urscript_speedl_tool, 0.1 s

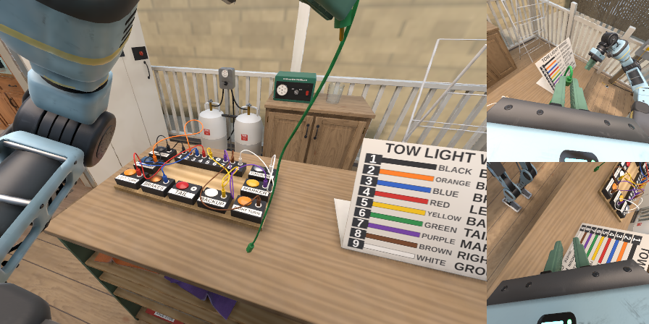R 426 249 117, -52 81 27, -43 -52 74, 21. L 78 -18 219, 88 46 14, 15 3 -99, 11. Base. Head 17 35. Camera 1361, 0 58 81, 100 0 0

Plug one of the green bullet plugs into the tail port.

speedl(in_tool([0.000, 0.000, 0.000, 0.00, 0.00, 0.00]), a=5) # right
rq_move(206) # right
speedl(in_tool([-0.020, 0.071, 0.090, -0.19, -0.11, 0.07]), a=5) # left
rq_move(255) # left
set_base([0.000, 0.000, 0.00])
set_head([0.00, 0.00])
